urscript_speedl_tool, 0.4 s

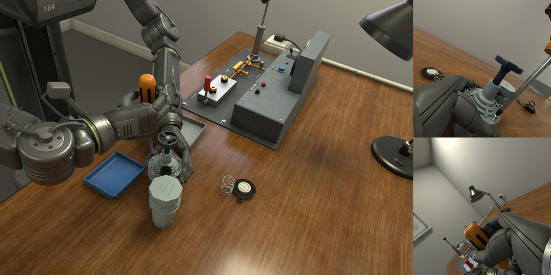R -64 315 456, 11 7 99, 99 -5 -11, 21, tips 13 22 104, 20 56 105, 6 56 105, -8 35 52, -18 34 47. L -32 496 429, -39 31 -86, -91 0 42, 71, tips 12 1 105, 18 -86 105, 3 -79 106, -10 -78 103, -23 -77 90. Camera 566, 8 67 74, 99 -12 0

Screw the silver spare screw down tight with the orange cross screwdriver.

speedl(in_tool([0.002, 0.000, 0.000, 0.00, 0.00, 0.00]), a=5) # right
rq_move(213) # right
set_thumb([-0.003, 0.010, 0.000]) # right
set_index([0.000, -0.008, 0.000]) # right
set_middle([-0.002, -0.012, 0.000]) # right
set_ring([0.000, -0.004, 0.008]) # right
set_little([0.000, -0.003, 0.008]) # right
speedl(in_tool([0.000, 0.001, 0.000, 0.00, 0.00, 0.00]), a=5) # left
rq_move(79) # left
set_thumb([0.000, 0.000, 0.000]) # left
set_index([0.000, 0.000, 0.000]) # left
set_middle([0.000, 0.000, 0.000]) # left
set_ring([0.000, 0.000, 0.000]) # left
set_little([0.000, 0.000, 0.000]) # left
